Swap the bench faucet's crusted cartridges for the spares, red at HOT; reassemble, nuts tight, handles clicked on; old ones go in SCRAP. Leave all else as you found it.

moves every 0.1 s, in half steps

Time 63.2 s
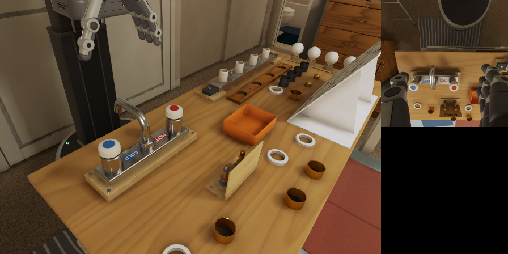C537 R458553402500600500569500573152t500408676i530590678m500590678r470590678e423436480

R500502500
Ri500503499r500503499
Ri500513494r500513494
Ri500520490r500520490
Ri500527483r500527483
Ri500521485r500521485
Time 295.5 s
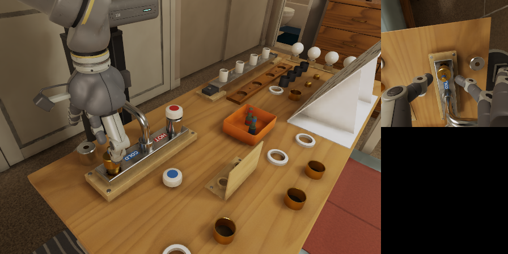C537 R458589351500600500434500575049t500462676i530617663m500535678r470621660e382512414

R491464509500448500500t500497500i500507494e488468512
R476482519500434500500i500505496r500503497e476472519
R463498529500418500500i500504497e460474528
R457512534500410500500r500504496e459480529
R457518534501408502500e462486527
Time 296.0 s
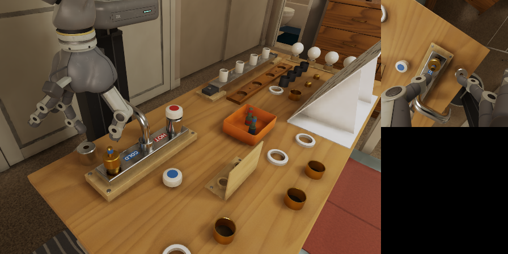C537 R451585357500600499401500515056t500459676i530623658m500539678r470622660e375505420

R460524533503408501500r500504496e461488530
R459528531502408499500r500503497e467488527
R461534530500414500500e468494526
R466540526500422500500e473500522
R477538518501444502500e484504512
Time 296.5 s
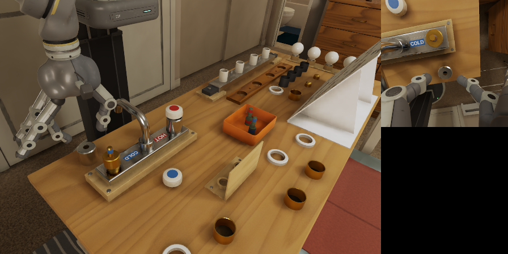C537 R440593365500600499423500436056t500459676i530624657m500539678r470621660e365504427

R491528509500468500500r500503497
R497516504500486500500
hold
Rr500503497
hold
R500504500r500503497
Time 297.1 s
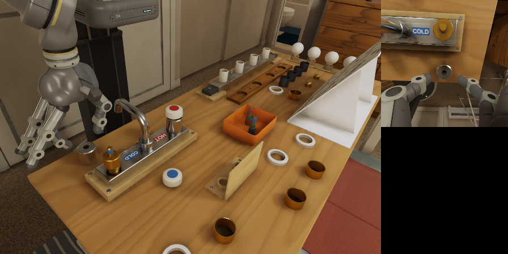C537 R439597367500600499434499425056t500459676i530624657m500539678r470619662e364505428

R502512499r500503497
R502524499r500506495
R502538499
R500550500t500503500m500498500
R501544502t500511500m500489500r500503497
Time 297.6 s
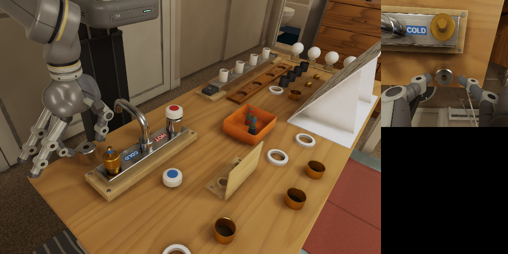C537 R439604366500600500434500425056t500459676i530624657m500539678r470623658e365509426

R501528502t500503500m500496500r500501499e499518498
R500514500t500501500r500501499e501514497
R500506500t500502500m500499500
Rt500506499i500498502m500491498r500501499
Rt500502500i500501500m500498500r500502498
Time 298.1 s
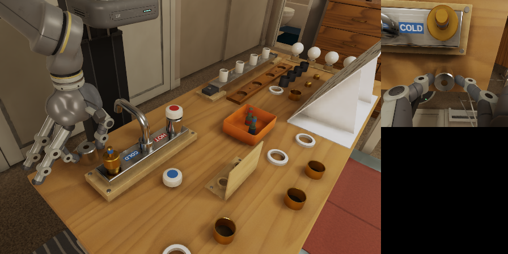C537 R439608366500600499434500425042t500466676i530624657m500532678r470623659e365512426

Rt500502500m500498500
Rt500506498i500498502m500492498r500500499
Rt500510497i500493506m500485495r500496503
Rt500512497i500490508m500483495r500493506
Ri500491507m500483495r500494505
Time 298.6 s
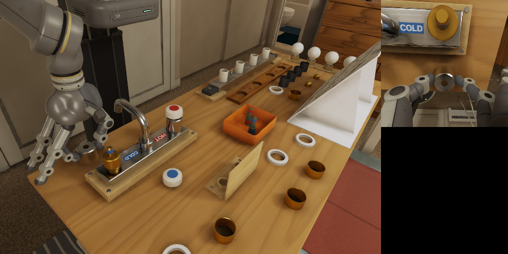C537 R439608366500600499434499425039t500467675i530618662m500530677r470615665e365512426

R500492500i500492506r500495503
R500478500i500492505r500496503
R505454497i500492505r500498502
R511432495i500492505
R524418481i500492505e522456491
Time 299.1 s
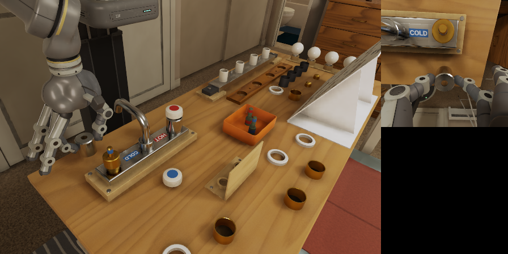C537 R440598366500600499434499425039t500467675i530606671m500530677r470608670e365505426

R542412466i500493504r500498501e540460478
R557420457i500496502r500496502e558462468
R563434452e567468463
R559462456i500498501r500495502e563482465
R549488463i500498501r500495503e552496470
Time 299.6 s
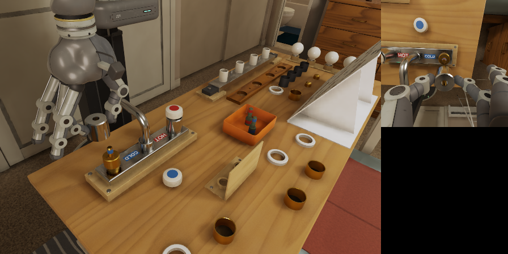C537 R455578355500600500434500425039t500467675i530599675m500530677r470603672e380497418

R531508476r500494503e532508480
R513518489500500500500
R501514497
Ri500499500r500497501
R500502500
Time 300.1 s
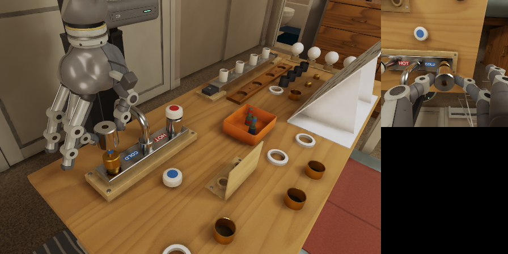C537 R459580351500600500434500425039t500467675i530597676m500530677r470596676e385499415

Ri500498500r500498501
hold
R500512500
R500524500
R502536499
R502544499
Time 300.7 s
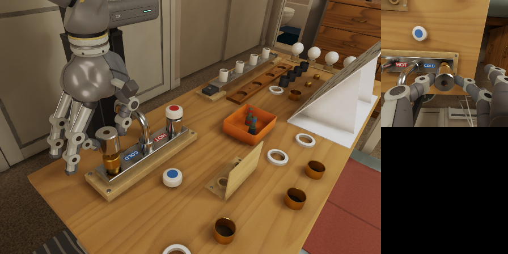C537 R459585351500600500434500425039t500467675i530595676m500530677r470595677e385501415

R501544502
R498538501e496522497
R498534501e496524497
R500534500
R500530500
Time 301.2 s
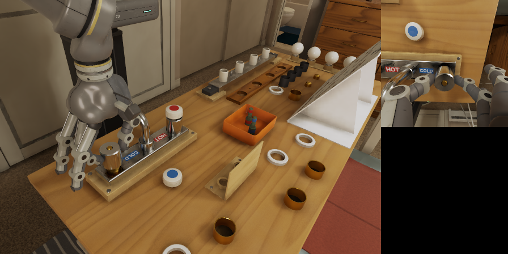C537 R459596351500600500434500425039t500467675i530595676m500530677r470595677e385507413

R500524500
R501514502
hold
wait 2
Rt500507499m500490498
R500504500t500501500m500498500
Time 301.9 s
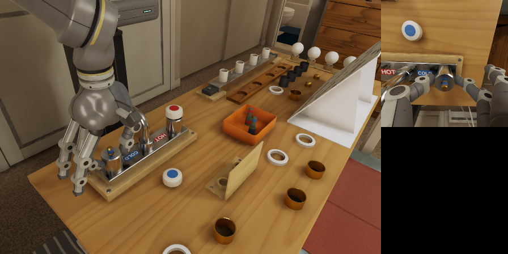C537 R459598351500600500434500425039t500467675i530595676m500530677r470595677e385509413

Rt500499500m500501500
R500502500t500498500m500502500
R500488500t500496500m500503500
R500470500t500493500i500505498m500506500r500505497
R500450500500494500500i500517491m500506500r500517491
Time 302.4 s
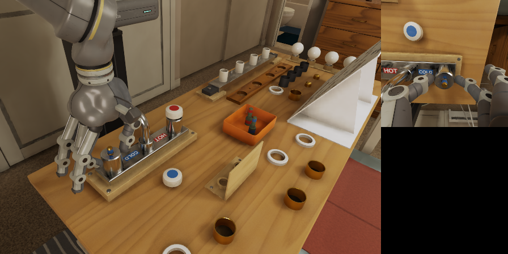C537 R459595351500600500434500425048t500463676i530596675m500535678r470596676e385506414

R503438501500486500500i500520488r500517490e499464507
R513446500500480500500i500519488r500516490
R529466499500474500500i500513490r500513490
R561492497500462500500i500508493r500511491
R592512497501448502500i500503497r500508493e572506469
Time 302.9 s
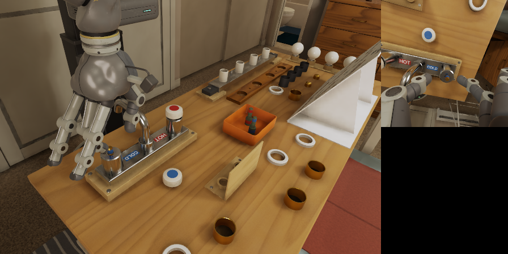C537 R466584351500600499453500412056t500459676i530619662m500539678r470620661e390500413

R606528498501442502500i500503497e584520466
R604540498500442500500i500503497
R583544497499452498500
R559544498499466498500i500507494
R533538499500480500500
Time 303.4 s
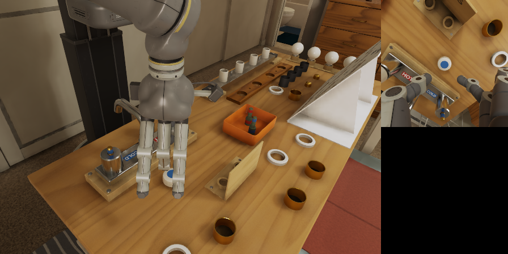C537 R491593351500600500500500400056t500459676i530618663m500539678r470624657e411506405

R515528499498490501500i500508493
R504514500497496499500i500503497
hold
hold
hold
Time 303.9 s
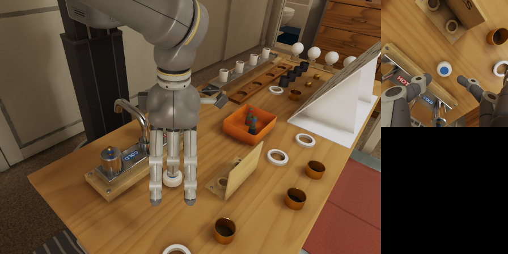C537 R493597351500600500505500400056t500459676i530624657m500539678r470624657e413508405

R500518500
R500536500e499522498
R499554498e500536496
R499562498t500504500m500496500
R500550500t500512500m500489500
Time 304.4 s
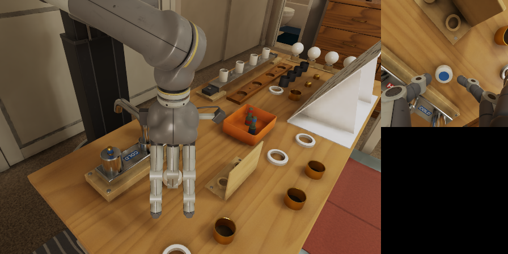C537 R493607350500600500505500400055t500460676i530625657m500538678r470624657e414514404

R501532502m500488500
R500514500t500501500m500499500
Rt500509497i500497503m500484495r500497502
Rt500525491i500493506m500461483r500494505
Rt500538483i500493506m500444469r500492506
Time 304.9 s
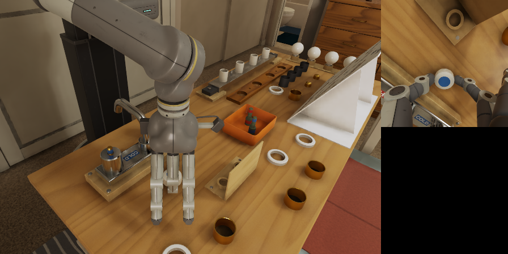C537 R493611350500600500505500400039t500467675i530622659m500530677r470621659e414516404

Rt500538482i500492506m500445469r500492506
Rt500540482i500492506m500445469r500492506
Ri500492506r500492505
Ri500492505r500492505
R500502500i500492505r500492505
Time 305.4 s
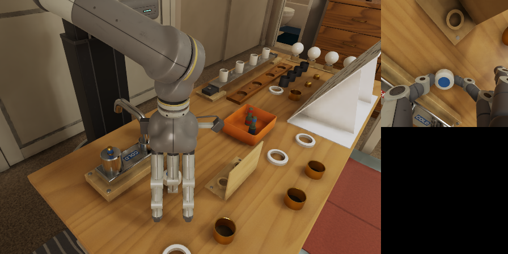C537 R493611351500600500505500400037t500468675i530610669m500529676r470609668e414517404

R500490500i500492505r500493504
R498472501500504500500i500492505r500493504
R489444501500518500500i500494503r500493504e483466506
R477422502500532500500e469456510
R450414502500546500500r500494503e449448518
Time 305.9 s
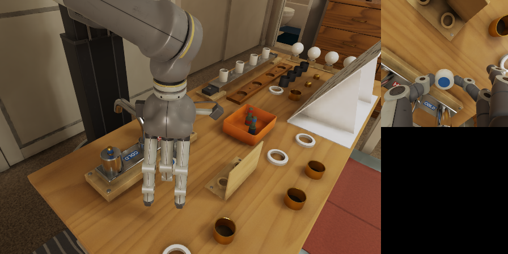C537 R490600351500600499491499400037t500468675i530599675m500529676r470599674e410510405

R423418502502558499500i500497501e432450524
R405430502502562499500e421458530
R400448504502558499500i500496501e419464535
R409470504500546500500e431478531
R426488503501534502500
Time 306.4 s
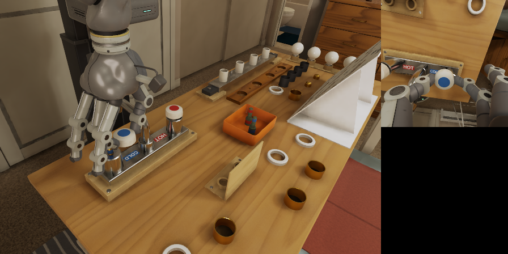C537 R466582351500600499442499419037t500468675i530594676m500529676r470595676e389500413

R453504500503520501500
R478514500503510501500
R491512500
hold
hold
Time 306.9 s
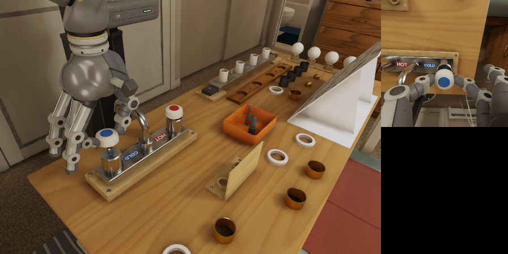C537 R459584351500600500434500425037t500468675i530594676m500529676r470595676e385500415

hold
R502510499
R503518496
R501522497
R500522500
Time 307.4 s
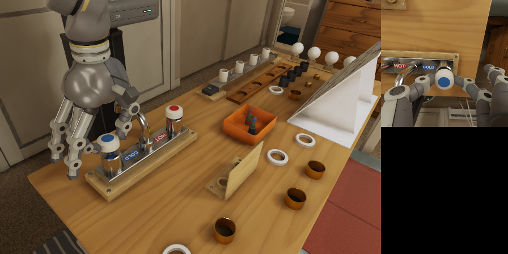C537 R459587351500600500434500425037t500468675i530594676m500529676r470595676e385502414

R501522502
R500524500
R500526500e496516500
R500524500e496516500
R498528501e497514499
